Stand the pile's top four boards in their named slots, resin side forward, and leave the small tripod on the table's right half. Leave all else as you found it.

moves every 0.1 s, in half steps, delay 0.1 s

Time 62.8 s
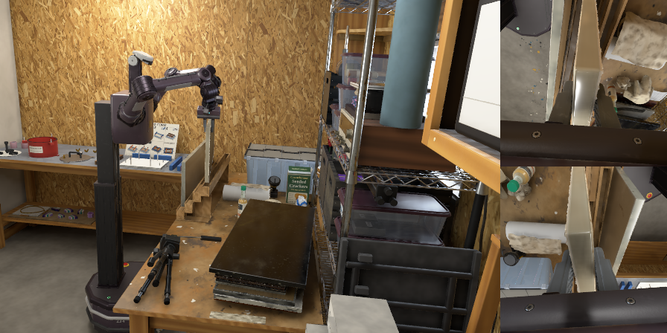C515 R451587749499594534400500496022e382533694 L446588872501594466600500504022e372531918

hold
hold
hold
hold
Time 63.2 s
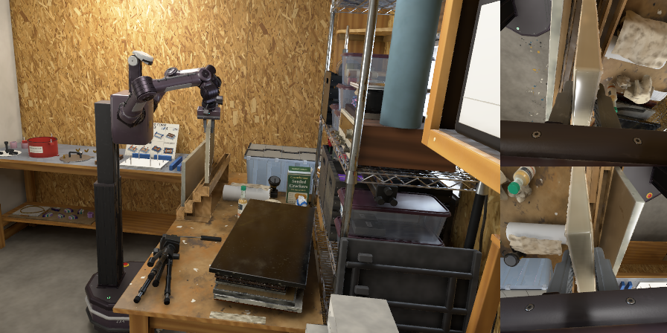C515 R451588747499594535400500496022e382533694 L446588870501594466600500504022e372531918

R465496533500506500500e488500494 L491496538500506500500e498490494
R436506564500512500500e479508481 L488504568500512500500e490488496
R421508577500514500500e485514483 L481510577500514500500e494492496
R423510575500514500500e494514490 L483514575500514500500e500498496
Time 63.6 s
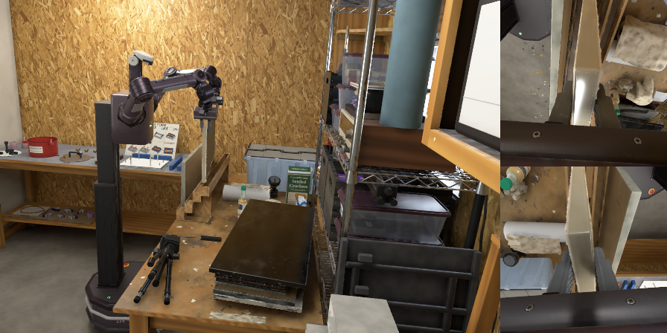C515 R443590757501594534400500503022e378535690 L445590880499594466600500498022e369531919

R440530562502510500500e504516492 L488532560500510500500e506508502
R459552541502508500500e512522492 L493554540500506500500e508522512
R479568517 L497570516500504500500e509536518
R492570500 L498572502e511536516
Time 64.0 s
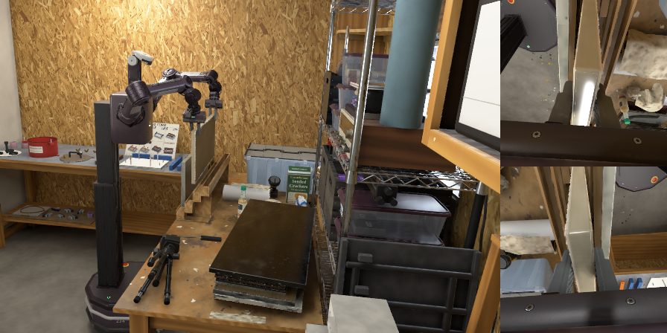C515 R431601770504594533401501510022e379541688 L443601892497594465599499490022e369536923

R496558494 L496556496e512526510
R492538496 L492536496e512514502
R490514498 L490512498e510502496
Le510496494
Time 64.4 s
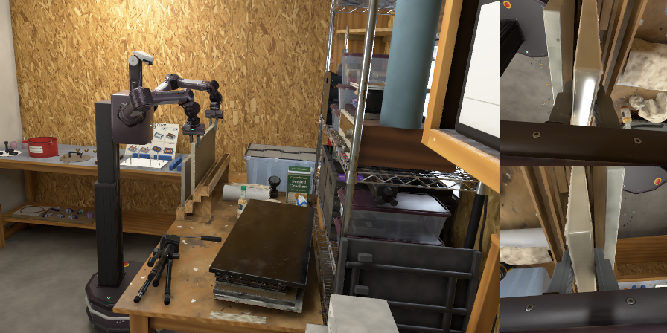C515 R432615769504594533401501511022e381545687 L444615892497594466599499490022e370542926

hold
hold
R500500494 L498498494
R500512490 L498508492
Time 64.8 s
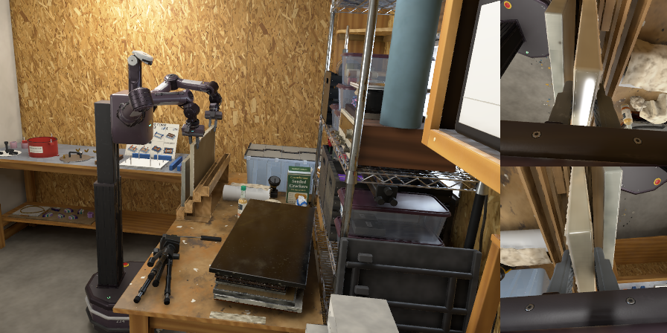C515 R431615770504594533401500510022e381545687 L444615892497594466599500490022e370542926

R498520492 L496518492
R496524494502500502500 L494524496500500502500e518518501
R496528496 L494526498e516522503
R494528498 L494526498e514522502
